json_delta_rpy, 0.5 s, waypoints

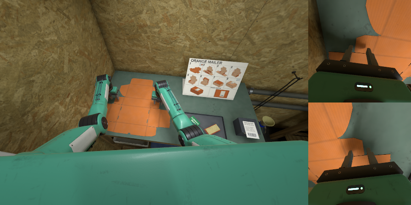R 631 -60 38, 0 8 -100, -19 -98 -8, 44. L 695 287 40, -2 -9 -100, -18 -98 9, 44. Base. Head -3 58. Camera 127 -3 851, 53 -3 -85, -5 -100 0

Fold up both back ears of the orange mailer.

{"right": {"position": {"x": -1.2, "y": 0.2, "z": -27.5}, "rotation": {"roll": 0.1, "pitch": -0.2, "yaw": 0.0}}, "left": {"position": {"x": -1.5, "y": 0.1, "z": -29.9}, "rotation": {"roll": 0.0, "pitch": -0.2, "yaw": 0.0}}, "head": {"pan": 0.1, "tilt": 0.0}}
